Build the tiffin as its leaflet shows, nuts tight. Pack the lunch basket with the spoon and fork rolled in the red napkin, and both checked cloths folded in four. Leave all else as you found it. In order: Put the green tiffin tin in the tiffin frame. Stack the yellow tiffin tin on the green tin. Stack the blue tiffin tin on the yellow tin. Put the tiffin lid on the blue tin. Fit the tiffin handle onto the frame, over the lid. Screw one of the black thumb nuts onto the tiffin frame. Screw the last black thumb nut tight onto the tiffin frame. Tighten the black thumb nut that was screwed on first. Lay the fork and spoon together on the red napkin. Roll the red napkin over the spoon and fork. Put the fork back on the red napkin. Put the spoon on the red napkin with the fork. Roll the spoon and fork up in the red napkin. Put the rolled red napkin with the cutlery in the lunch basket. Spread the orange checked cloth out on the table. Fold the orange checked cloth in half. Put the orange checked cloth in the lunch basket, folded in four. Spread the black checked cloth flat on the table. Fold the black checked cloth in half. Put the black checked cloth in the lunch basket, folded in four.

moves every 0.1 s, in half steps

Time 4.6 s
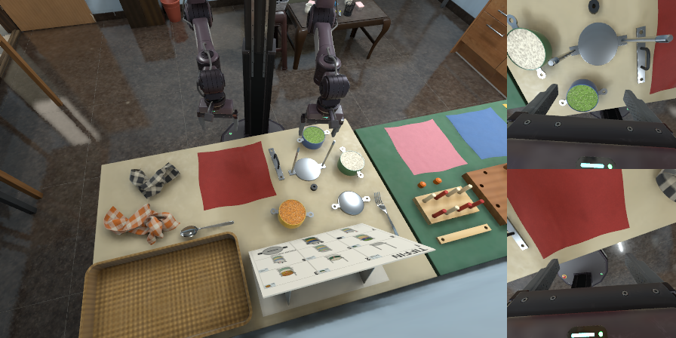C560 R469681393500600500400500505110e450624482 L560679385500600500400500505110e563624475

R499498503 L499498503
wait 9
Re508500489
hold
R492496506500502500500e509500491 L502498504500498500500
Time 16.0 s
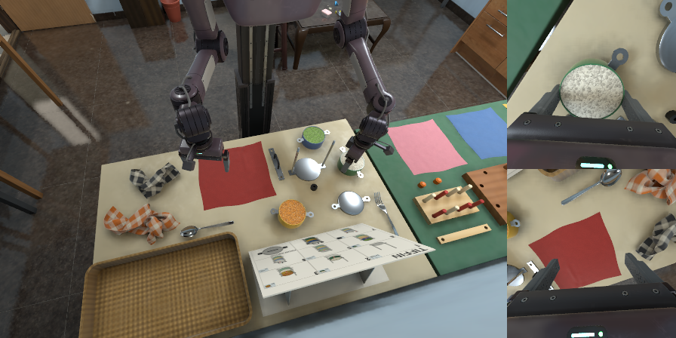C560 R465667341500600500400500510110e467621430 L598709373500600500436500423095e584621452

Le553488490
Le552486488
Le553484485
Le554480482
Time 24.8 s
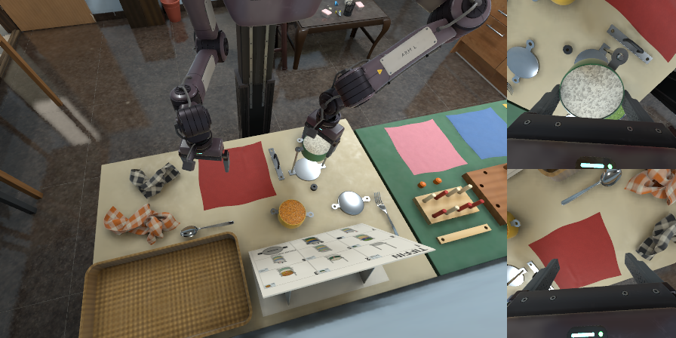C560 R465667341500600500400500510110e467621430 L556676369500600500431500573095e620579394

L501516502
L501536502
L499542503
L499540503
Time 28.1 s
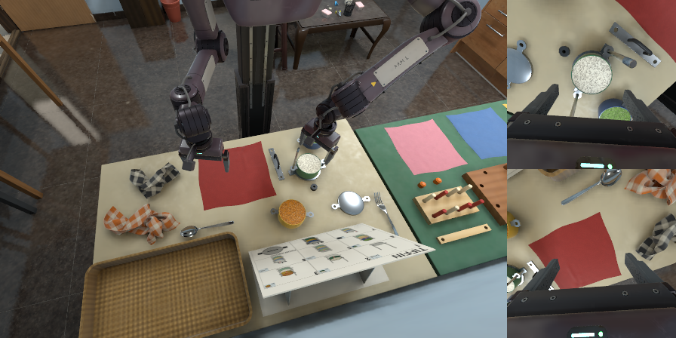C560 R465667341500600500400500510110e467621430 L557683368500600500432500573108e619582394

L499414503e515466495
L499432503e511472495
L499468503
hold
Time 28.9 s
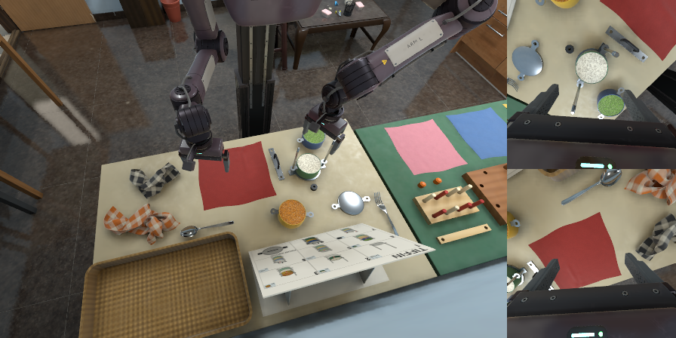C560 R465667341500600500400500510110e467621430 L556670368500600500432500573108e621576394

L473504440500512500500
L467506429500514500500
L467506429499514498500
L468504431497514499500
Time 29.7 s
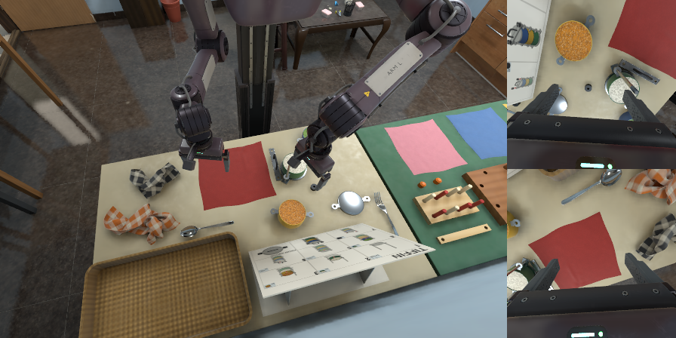C560 R465667342500600500400500510110e467621430 L543673336500600501450499587108e600577377

L468512431497512499500
L477532449497508499500
L484556468498506501500
L490568476498504501500
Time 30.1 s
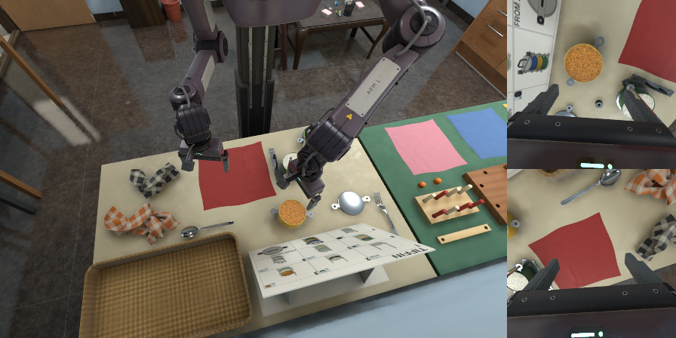C560 R465667341500600500400500510110e467621430 L537682325500600500456500590108e586578372

L490570476498504501500
L490566476498504501500
L488562477500504500500
L494540483499502498500
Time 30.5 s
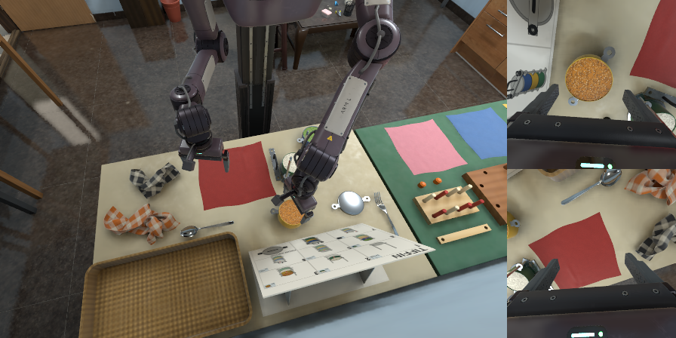C560 R465667341500600500400500510110e467621430 L535697320500600501459499591108e567585373

L497512495497500499500
hold
hold
hold
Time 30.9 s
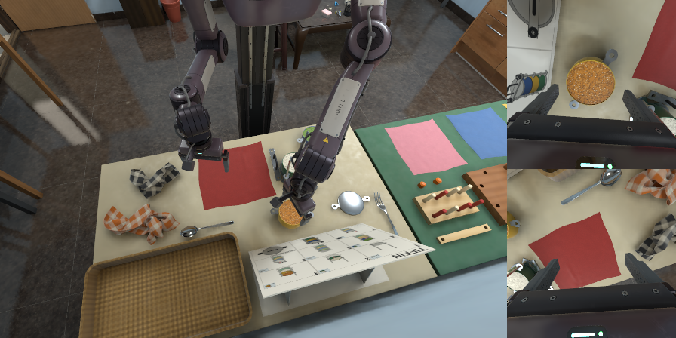C560 R465667341500600500400500510110e467621430 L535697319500600500459500591108e564586374

hold
hold
L503496505
hold
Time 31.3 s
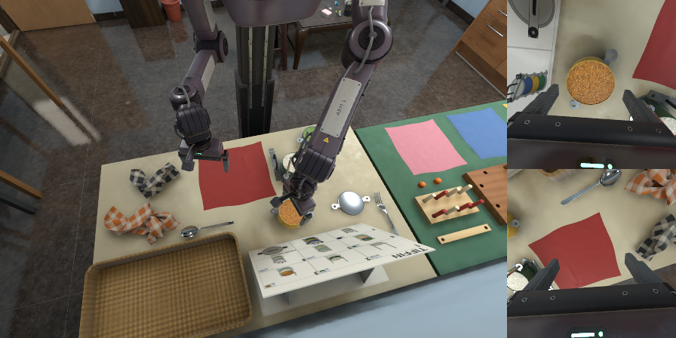C560 R465667341500600500400500510110e467621430 L535697319500600500459500591108e564586374

hold
hold
L500498504
L502500504
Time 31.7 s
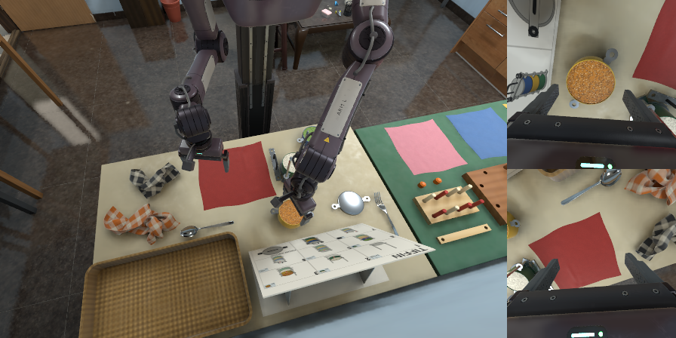C560 R465667341500600500400500510110e467621430 L535697319500600500459500591108e565586374

L504508504500502500500
L506510504
L504504504
hold
hold
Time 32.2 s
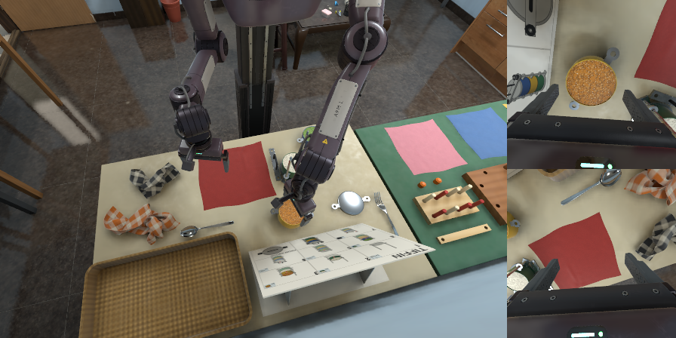C560 R465667341500600500400500510110e467621430 L536699319500600500460500591108e562587375

L504498503
hold
R501500502 L500500504
R501512502e499514494 L500510504e499508498
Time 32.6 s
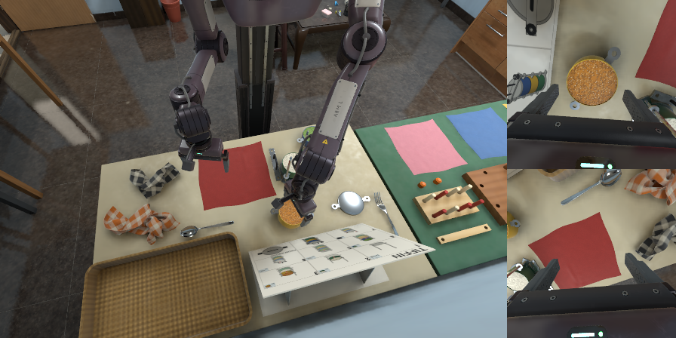C560 R465667341500600500400500510110e467621430 L536700319500600500459500591108e561587375

R501528502e499532494 L501526506e503526496
R502538504e500542496 L504538503e497540499
R501538502e500542496 L502538504e497542499
R501530502e500534496 L502528504e500532500
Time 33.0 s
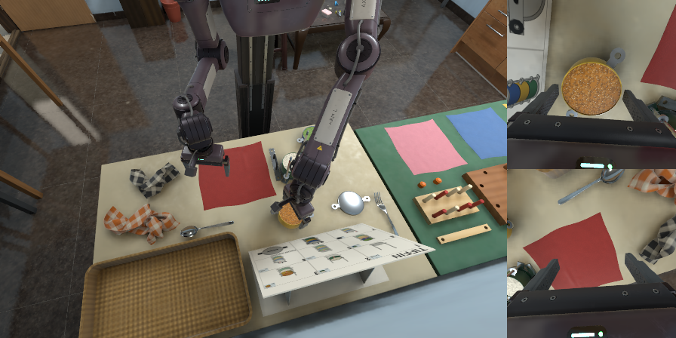C560 R465675341500600500400500510110e467629430 L536707319500600500460500591108e562595374

L502512504e497516504
R502500504
hold
hold
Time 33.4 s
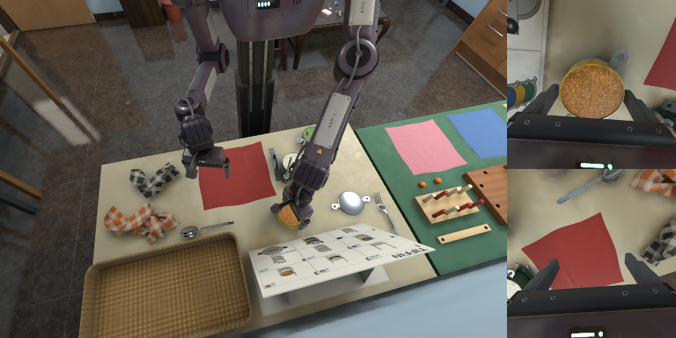C560 R465677341500600500400500510110e467631430 L536709319500600500460500591108e562597374

hold
L502498504500500500460
L502498504500500500460
L502496504498500501460
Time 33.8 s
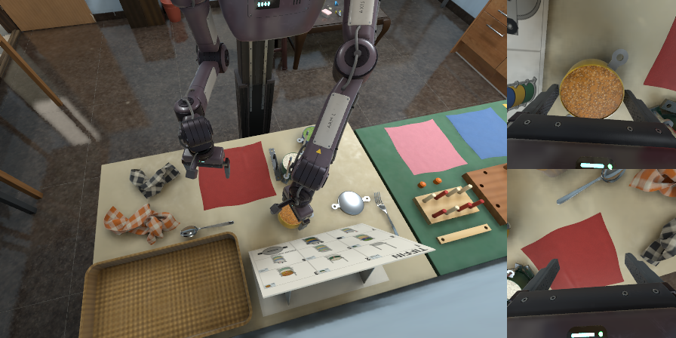C560 R465677341500600500400500510110e467631430 L536709319500600500460500591108e561597374

L503496505
hold
hold
hold
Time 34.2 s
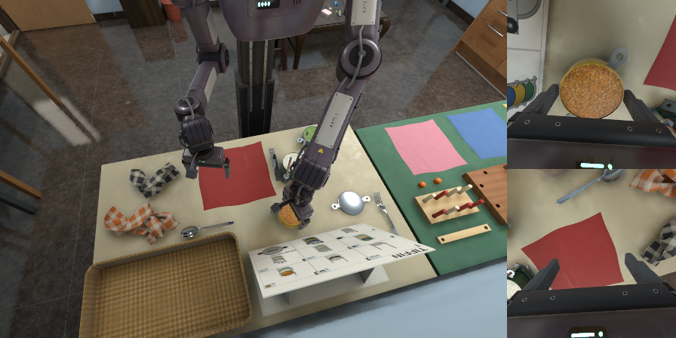C560 R465677341500600500400500510110e467631430 L536709319500600499460501591102e564597374

L502498504500500500460
L500498504500500500490
L500498504500500500490
L502498504500500500490
L502498504
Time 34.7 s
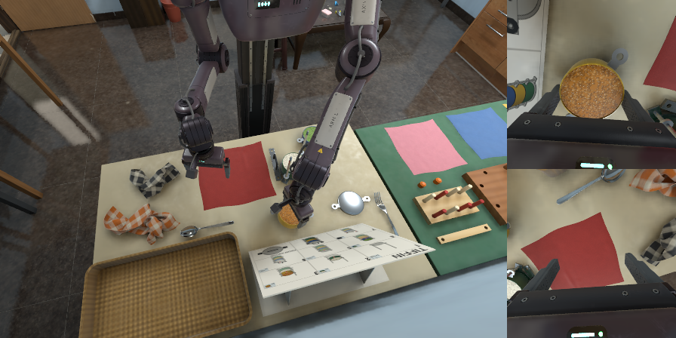C560 R465677341500600500400500510110e467631430 L536709319500600499460501591095e563597374

hold
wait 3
R501494502 L502494504
R501482502e498484496 L502482504e489484501
R502466504e498466496 L502464504e487466502
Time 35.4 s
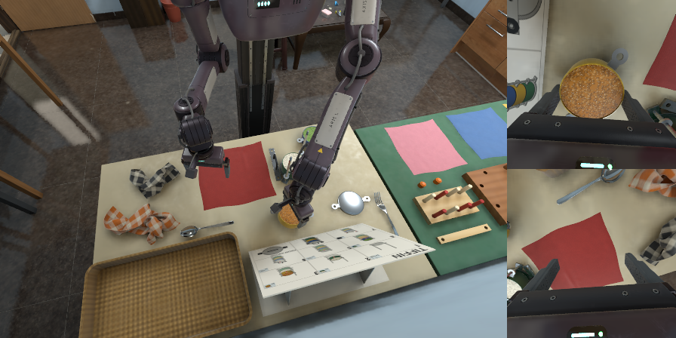C560 R465675341500600500400500510110e467630430 L536708319500600500459500591095e563595374

R502458504e498458496 L500452504e492458502
R500460504e497460495 L502454508e494460501
R502472504e497472495 L503466505e494470501
R501488502e497490495
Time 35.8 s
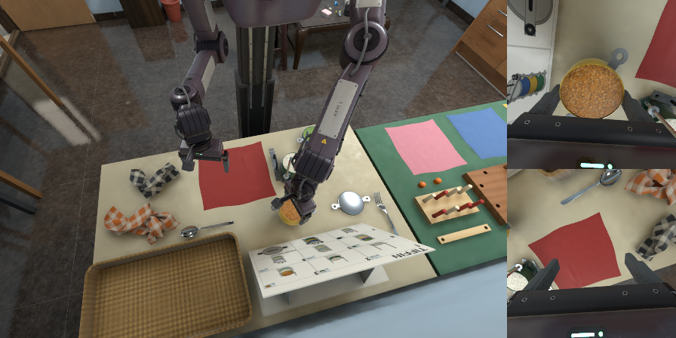C560 R465667341500600500400500510110e467621430 L536699319500600499459501591095e563587374

hold
hold
hold
hold
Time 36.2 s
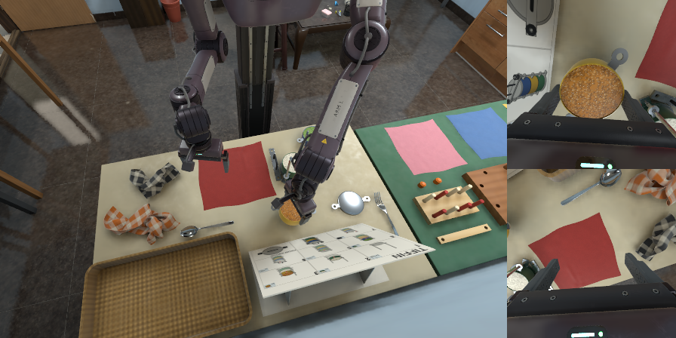C560 R465667341500600500400500510110e467621430 L536699319500600499460501591095e563587374

L503468510500494500500
R502498504 L503440514500486500500
L506430513500484500500
L504432513501484502500
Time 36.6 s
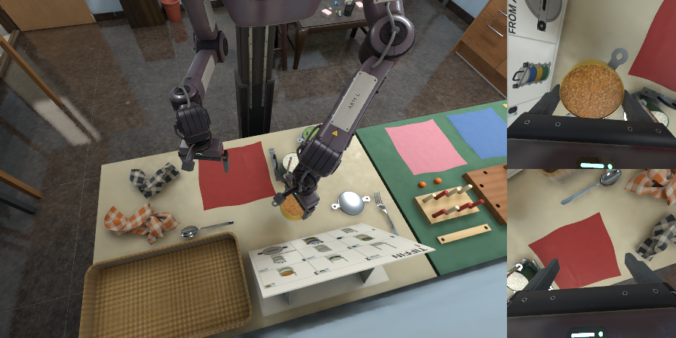C560 R465667341500600500400500510110e467621430 L536690321501600499452501588095e575582372

L502432513501484502500
L502434513500484500500
L502434513500484500500e528472493
L502434513501482502500
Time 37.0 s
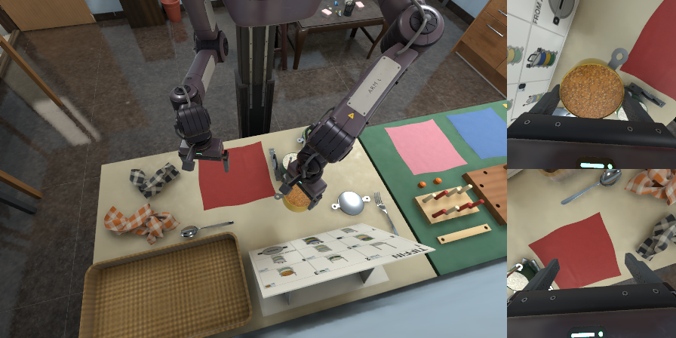C560 R465667341500600500400500510110e467621430 L537675323500600499441501581095e585577371

L504434512500482500500
L503438516502482499500e520470495
L504460536502478499500e526470498
L505486560500470500500e536476505
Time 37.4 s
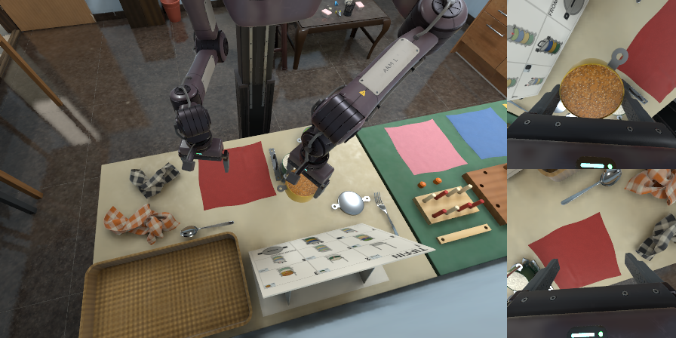C560 R465667341500600500400500510110e467621430 L537663327500600500430500571095e591570371

L507498572500466500500e540478509
L509498573501466502500e537488511
L508496570501466502500e534496514
L508498570500466500500e529494513
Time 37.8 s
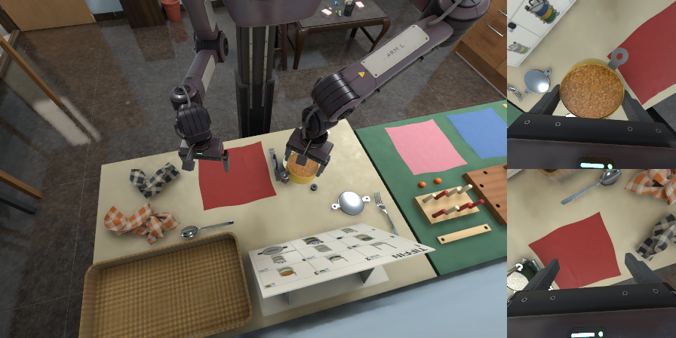C560 R465667341500600500400500510110e467621430 L539663342500600500414500550095e600568374

L508498570500466500500e527496514
L506498571500466500500e529506517
L506496571500466500500e525514519
L506496571500466500500e523516520
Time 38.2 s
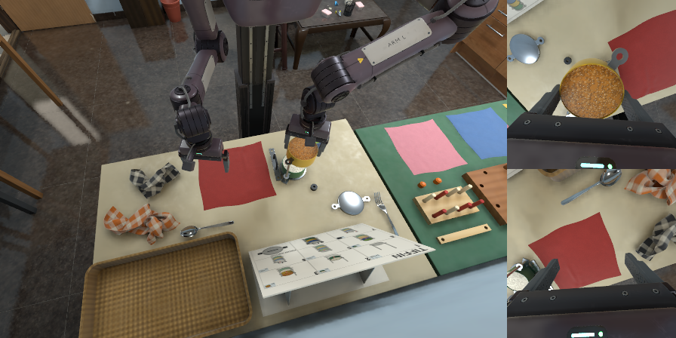C560 R465667341500600500400500510110e467621430 L540663358500600500403500526095e606569377

L508496570500466500500e523514520
L506500566501468502500e519514520
L502510541501482502500
L500522513502494499500
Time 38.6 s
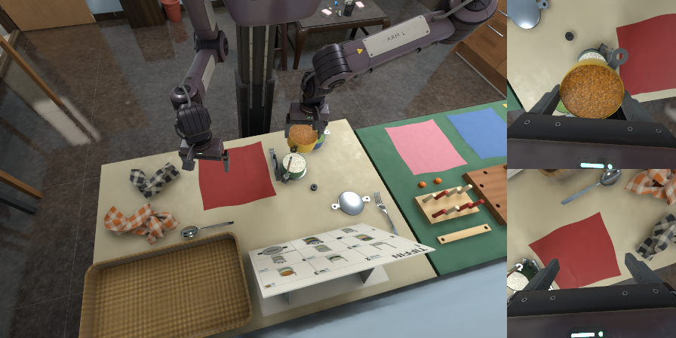C560 R465667341500600500400500510110e467621430 L542664370499600500400499505095e610572381

L500526500
L500526500
L499526503
L499522503
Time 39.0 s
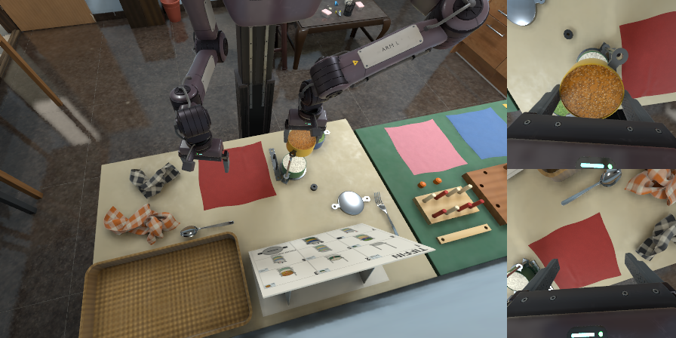C560 R465667341500600500400500510110e467621430 L541671370500600501400500504095e609575382

L500512504
L501502502
hold
hold
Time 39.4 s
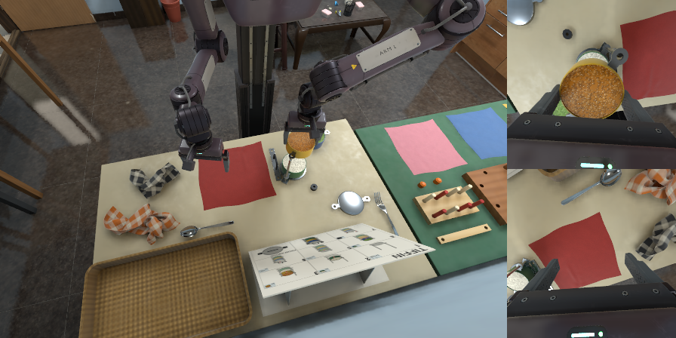C560 R465667341500600500400500510110e467621430 L542673370500600500400500504095e609576382

hold
hold
L499498503
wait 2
L498498501
hold
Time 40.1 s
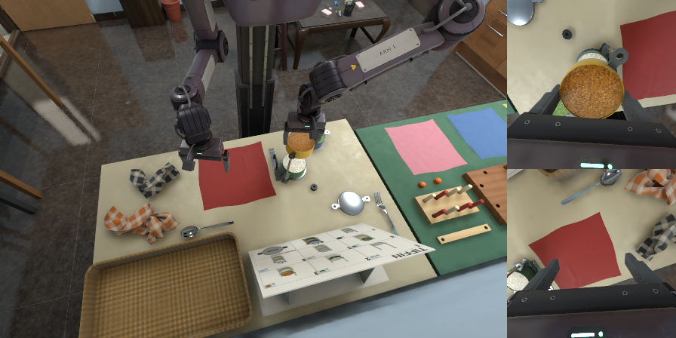C560 R465667341500600500400500510110e467621430 L541673370500600500400500504095e609576382

hold
L499500503
L498502501
L498504501
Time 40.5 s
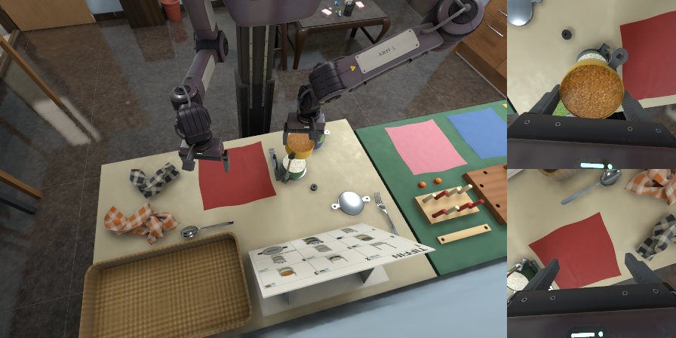C560 R465667341500600500400500510110e467621430 L541673370500600500400500504095e608577382

L499506503
L501508502
L501508502
L499506503
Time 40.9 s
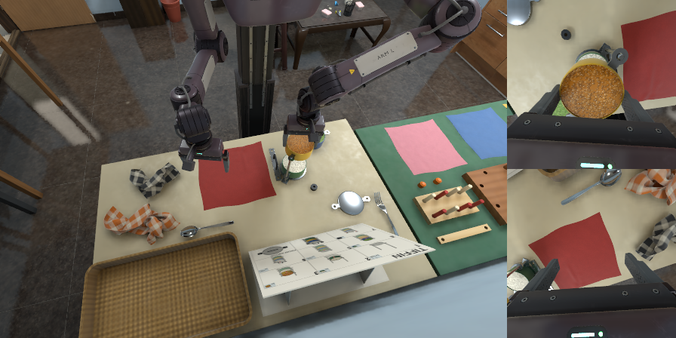C560 R465667341500600500400500510110e467621430 L541676370500600500400500504095e608578382

L499506503
hold
hold
hold
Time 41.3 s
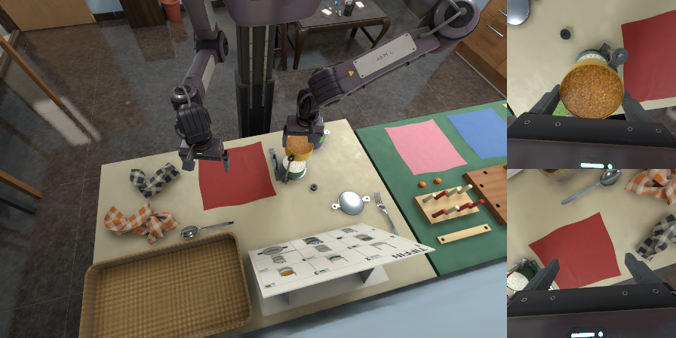C560 R465667341500600500400500510110e467621430 L541677370500600500400500504095e608578382

L501516502
L501534502
L499542503e489514501
L498542501e488514499
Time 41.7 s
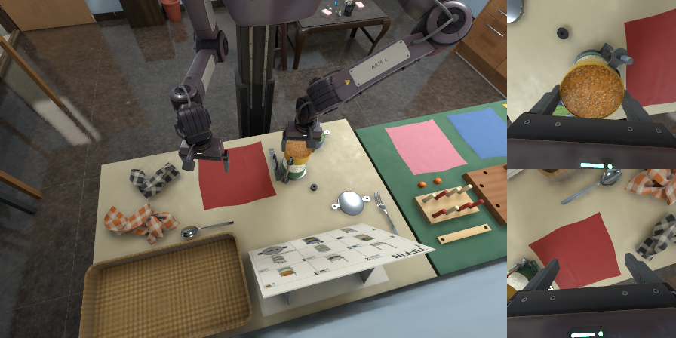C560 R465667341500600500400500510110e467621430 L541684370500600501400500504095e606581383

L500540500e490518503
L501540502e491518504
L499540503498500501500e488518504
L499536503e488516504
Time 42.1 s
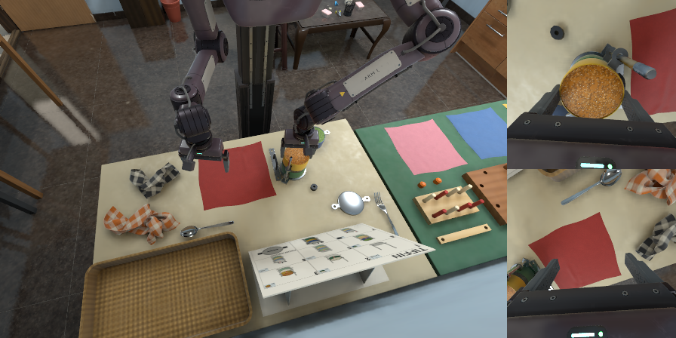C560 R465667341500600500400500510110e467622430 L541694370500600500400500504095e604585384

L501520502
L501504502
L499498503
hold
L501496502
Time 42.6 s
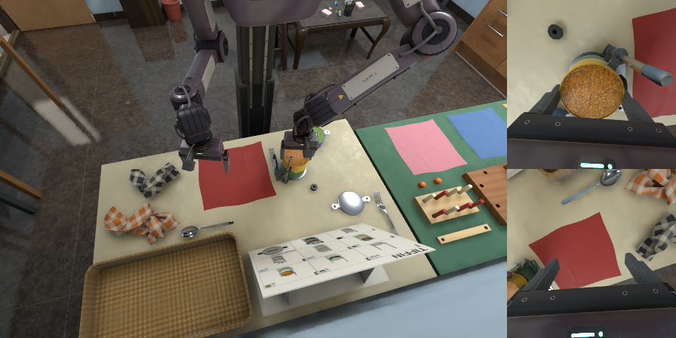C560 R465667341500600500400500510110e467621430 L541696370500600500400500504095e603586384

L507496501
L513498500
L521498501
L522498500
